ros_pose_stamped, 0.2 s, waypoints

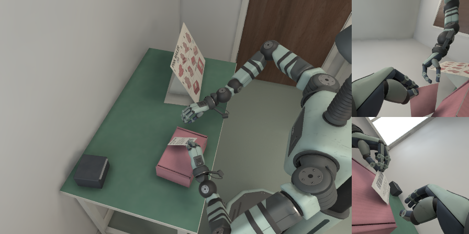R 545 -56 926, 42 45 -79, 54 58 61, 16, tips 13 25 104, 18 54 105, 3 54 106, -11 54 102. L 487 57 926, 63 -68 -37, -25 27 -93, 0, tips 13 -34 103, 19 -41 105, 5 -41 104, -8 -36 47. Base. Camera 308 656 1830, 25 -60 -76, -92 -38 0
right_pose: {position: {x: 0.5446, y: -0.0558, z: 0.9259}, orientation: {x: 0.345, y: 0.881, z: 0.301, w: 0.119}}
right_gripper: {position: 0.0159}
right_thumb: {thumb_x: 0.0128, thumb_y: 0.0250, thumb_z: 0.1044}
right_index: {index_x: 0.0177, index_y: 0.0535, index_z: 0.1052}
right_middle: {middle_x: 0.0032, middle_y: 0.0535, middle_z: 0.1057}
right_ring: {ring_x: -0.0106, ring_y: 0.0545, ring_z: 0.1022}
left_pose: {position: {x: 0.4869, y: 0.0568, z: 0.9258}, orientation: {x: -0.301, y: 0.771, z: -0.522, w: 0.208}}
left_gripper: {position: 0.0000}
left_thumb: {thumb_x: 0.0128, thumb_y: -0.0341, thumb_z: 0.1035}
left_index: {index_x: 0.0191, index_y: -0.0409, index_z: 0.1051}
left_middle: {middle_x: 0.0052, middle_y: -0.0413, middle_z: 0.1044}
left_ring: {ring_x: -0.0082, ring_y: -0.0360, ring_z: 0.0469}
base: {forward: 0.0000, left: 0.0000, turn_left: 0.000}

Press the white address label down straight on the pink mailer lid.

right_pose: {position: {x: 0.5452, y: -0.0563, z: 0.9260}, orientation: {x: 0.341, y: 0.883, z: 0.300, w: 0.118}}
right_thumb: {thumb_x: 0.0126, thumb_y: 0.0242, thumb_z: 0.1045}
right_index: {index_x: 0.0177, index_y: 0.0537, index_z: 0.1052}
right_middle: {middle_x: 0.0032, middle_y: 0.0538, middle_z: 0.1052}
right_ring: {ring_x: -0.0107, ring_y: 0.0544, ring_z: 0.1023}
left_pose: {position: {x: 0.4763, y: 0.0663, z: 0.8990}, orientation: {x: -0.301, y: 0.771, z: -0.522, w: 0.207}}
left_thumb: {thumb_x: 0.0170, thumb_y: -0.0591, thumb_z: 0.0905}
left_index: {index_x: 0.0147, index_y: -0.0255, index_z: 0.0973}
left_middle: {middle_x: 0.0033, middle_y: -0.0272, middle_z: 0.0956}
left_ring: {ring_x: -0.0082, ring_y: -0.0351, ring_z: 0.0477}
base: {forward: 0.0003, left: 0.0002, turn_left: 0.000}
